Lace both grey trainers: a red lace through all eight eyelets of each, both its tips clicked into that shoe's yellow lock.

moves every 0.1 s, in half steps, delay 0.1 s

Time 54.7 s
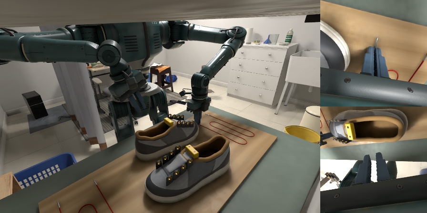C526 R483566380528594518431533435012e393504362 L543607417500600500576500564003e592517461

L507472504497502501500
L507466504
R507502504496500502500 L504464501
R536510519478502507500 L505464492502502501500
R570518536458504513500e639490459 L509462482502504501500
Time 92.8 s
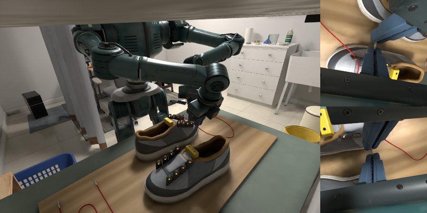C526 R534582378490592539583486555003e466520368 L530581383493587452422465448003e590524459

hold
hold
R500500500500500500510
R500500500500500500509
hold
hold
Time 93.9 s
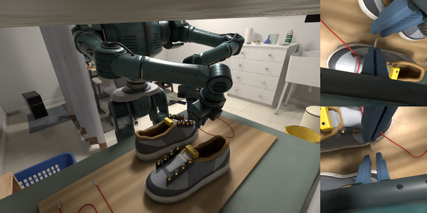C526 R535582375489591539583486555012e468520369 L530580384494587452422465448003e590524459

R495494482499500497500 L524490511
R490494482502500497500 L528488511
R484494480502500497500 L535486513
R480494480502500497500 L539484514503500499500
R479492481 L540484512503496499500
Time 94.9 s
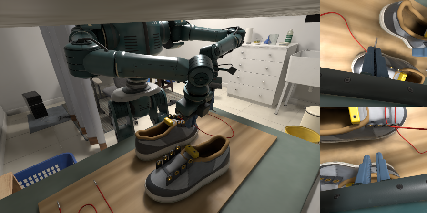C526 R524576368497595531575481563012e453516361 L549573390497590456428467439003e597517473

R466482516487462484500 L542484506509476501500
R469484515491454485500 L544486505509474501500
R469486518492446483500 L544486505511472502500
R468486520492438483500e467484493 L542486506510470499500
R469486518491430485500e474488495 L542486506510470499500
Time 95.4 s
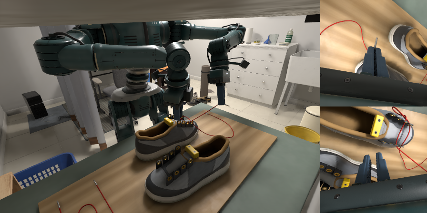C526 R515571373503598520538481590012e439512356 L561569392505593464446473420003e598514475

R472488520491424485500e476494496 L544486505508468498500
R475492520493422486500 L546486503508468498500
R477494516493422486500 L544486502508470498500
R483494515490422486500 L544484502507470497500
R487498516486420488500 L546486503505470496500
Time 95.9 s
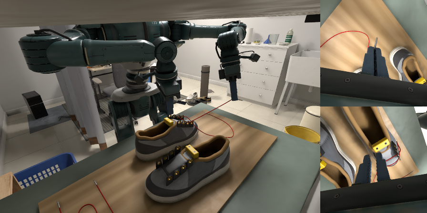C526 R508568378505599514465489593012e432510355 L573565393516596475472480406003e598511474

R493500514484420492500 L547486502505472496500
R496502517482420498500 L548486500503474495500
R501504517479418503500e536484504 L546484499503476495500
R506506520477416509500e551478507 L547484502503480495500
R509508520476414515500e562478512 L547486502502484497500
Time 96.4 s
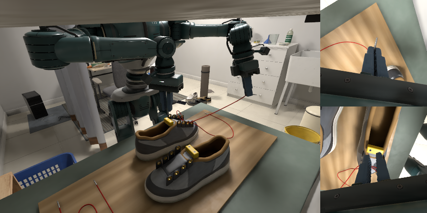C526 R507569383501600499409501541012e435508356 L586560393525596484496484401003e597509473

R513508520476412522500 L545488501502486497500
R516510523478412531500 L542488499501490498500
R521514523478410538500 L534490499499496497500
R525514521480410545500 L526492500499498497500
R521510516485432538500 L516494501
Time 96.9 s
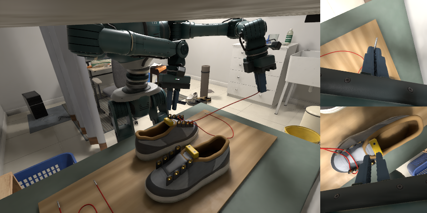C526 R512572389484594471412473460012e457503362 L597557393528595487505485401003e598507473

R509504508493470517500
R502502501498494503500
R498500499500500500500 L498500499
hold
hold
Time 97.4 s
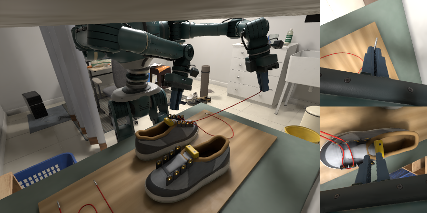C526 R513572390479590462428460444012e468502367 L598557393529595487505485401003e598507474

hold
L479510496501478513500
L457520489504456524500
L449524486504450527500e487510461
L447524487504448527500e487512465
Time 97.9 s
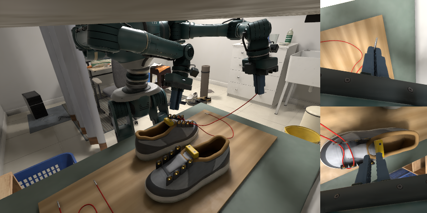C526 R514572390479590462427460444012e467502367 L592560391519598494528489405003e596508470

L432532484509432530500e481516452
L416540479517416533500e473526439
L411538475524414530500
L412536478528418523500
L415536480532422516500
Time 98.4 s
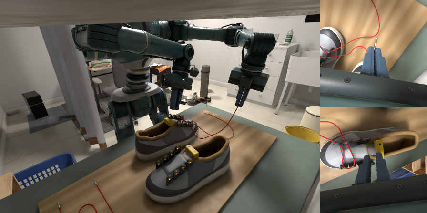C526 R514572390479590462427460444012e467502367 L571569386489599513583517447003e590514456

L418534482534428510500
L423534483533436505500
R503502499 L427530483532444499500
R513512502 L427526483532448495500
R525520502 L427526483533450490500
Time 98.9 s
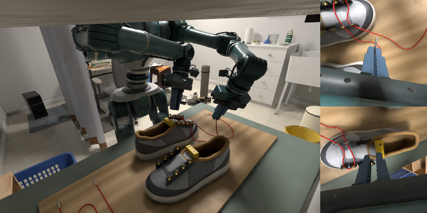C526 R515573390479590462427460444012e468503368 L547579381469590531595526519003e575523438

R526522500 L431524486533454486500
R517522499 L437522487530460484500
R507522500 L444520487522470488500
R502520501 L453518491515480491500
R502518501 L467516495508490495500
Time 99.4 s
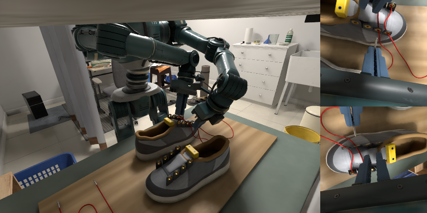C526 R519579390479590462428460444012e472506370 L531584378467585542585508552003e562526430

R500516500 L478512497
R500510500 L489508498
R500504500
hold
hold
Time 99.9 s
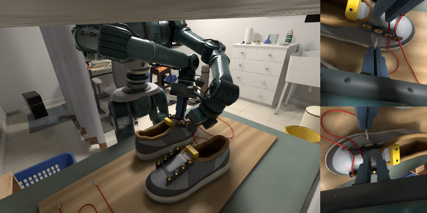C526 R519582390479590462427460444012e472508370 L527587378467584542584505555003e557527428

hold
hold
hold
hold
hold
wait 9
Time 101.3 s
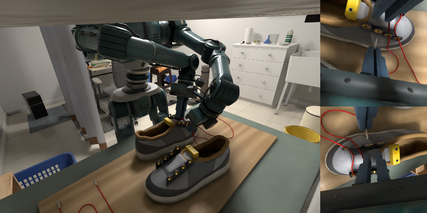C526 R519582390479590462427460444012e472508370 L527587378467584542584506555003e557527428

hold
hold
R502504497 L497498505
R503508495 L491496511501500498500
R503508495501500498500 L487494516
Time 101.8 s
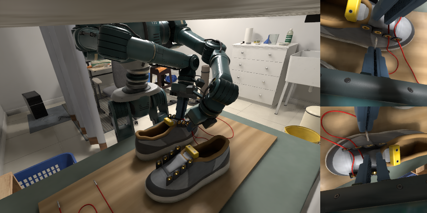C526 R519582390479590462427460444012e472508370 L527587379467584542584505555003e558527428

R502508494 L488494518
R502508494 L488496518
R503506495 L488496518
R502504497 L492498512
R501502498
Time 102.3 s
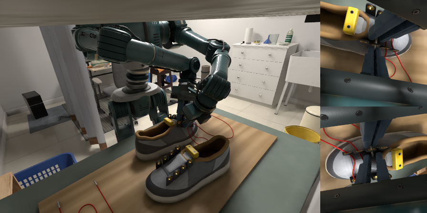C526 R520584388480591463427461444012e472509370 L523585383468585542584505555003e563528431

hold
R500500500500500500488
hold
hold
hold
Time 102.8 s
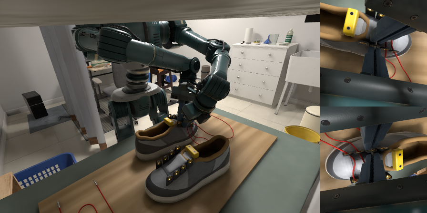C526 R520585388480591463427460444003e472509370 L523585384467584543584505555003e563528431

hold
hold
L500498500500500500510
hold
hold
L500500500
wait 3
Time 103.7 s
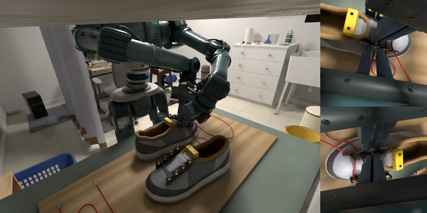C526 R520585388480591463427461444003e472509370 L523585384468584543584505555013e563528431

hold
R498498503 L501494498
R493496510 L502484497
R490496515 L503478495
R488496518 L502478497
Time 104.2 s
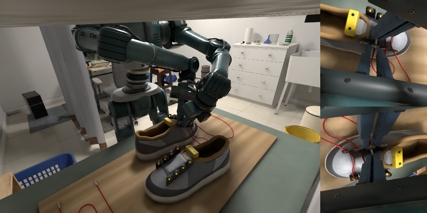C526 R519584390480591463427461444003e472509370 L524583383468584543584505555013e563527431

R487496520 L502482497
R487496520 L501484498
R489494517499500497500 L500486500496500502508
R492492512501500491500 L498490503492498505500
R496492507503502485500 L497492508490498505500
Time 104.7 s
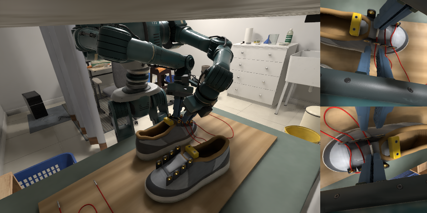C526 R516583395482591462426462444003e472508370 L524578383467585541584507555018e565525431

R498492503503502481500 L496494509487498506500
R499494502503502481500 L496496509484498506500
R499494502503502481500 L495498508484498506500
R500494500504502479500 L493496510485498509500
R500494500505502474500 L494496513482498510500
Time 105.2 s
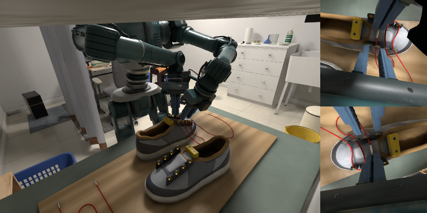C526 R515581396498594465420478444003e465507366 L523577385461588528582519554021e573526438

R500494500505502470500 L494498513480498509500
R499492502505502470500 L495498511480498509500
R499494502505502477500 L495498508486498507500
hold
hold
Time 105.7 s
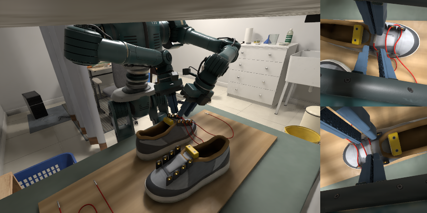C526 R515579396520593469416500445003e454508361 L521576388454588513579534552021e581528447

hold
hold
hold
hold
hold
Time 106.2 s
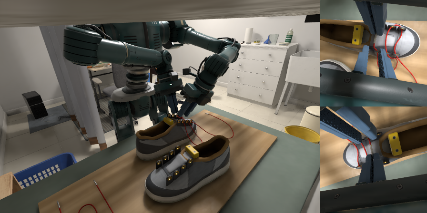C526 R515579396520593469416500445003e454508360 L521576388454588513579534552021e581528448

L492506505499500502492
L485512509
L485512512
L491506511
hold
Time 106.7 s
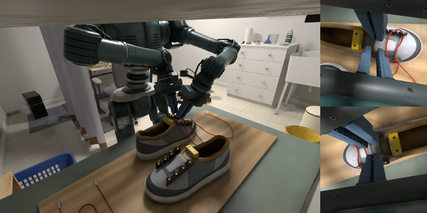C526 R515579396520593469416500445003e454508360 L519578390453587513578534552013e581530448

L499500502
hold
L500500500502500501488
hold
L500500500500500500500
hold
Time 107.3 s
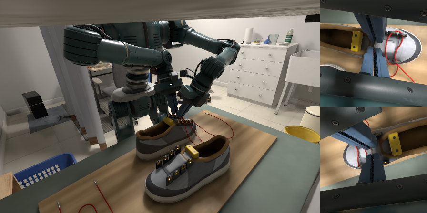C526 R515579396520593469416500445003e454508360 L518578390453587514578534552004e581530449

hold
hold
R501498498501500498510
R501498498501500498509
R500500500
